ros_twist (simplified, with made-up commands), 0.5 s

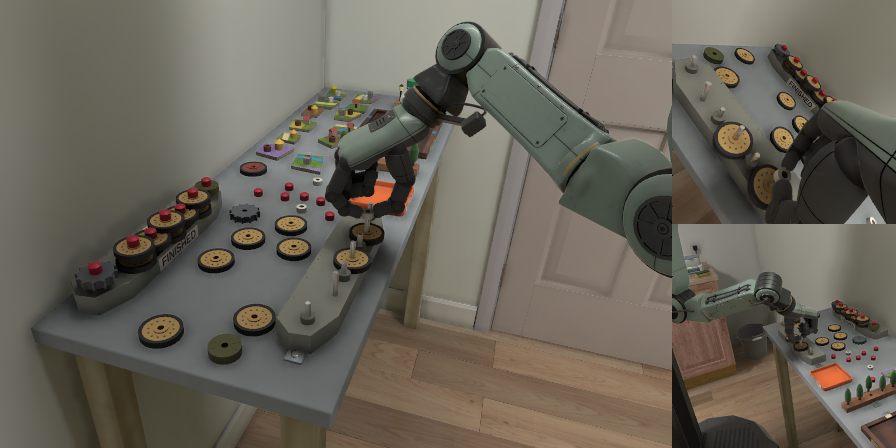R 438 -38 799, 0 0 -100, 77 64 0, 4, tips 23 39 129, 24 72 131, 8 52 82, -14 50 72. Base. Camera 66 562 1198, 50 -70 -51, -80 -59 3

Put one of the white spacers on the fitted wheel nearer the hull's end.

twist: {linear: {x: 0.000, y: 0.000, z: -0.036}, angular: {x: 0.00, y: 0.00, z: 0.00}}
gripper: {position: 0.000}
thumb: {thumb_x: 0.000, thumb_y: 0.000, thumb_z: 0.000}
index: {index_x: 0.000, index_y: 0.000, index_z: 0.000}
middle: {middle_x: 0.000, middle_y: 0.000, middle_z: 0.000}
ring: {ring_x: 0.000, ring_y: 0.000, ring_z: 0.000}
cmd_vel: {linear: {x: 0.000, y: 0.000}, angular: {z: 0.000}}
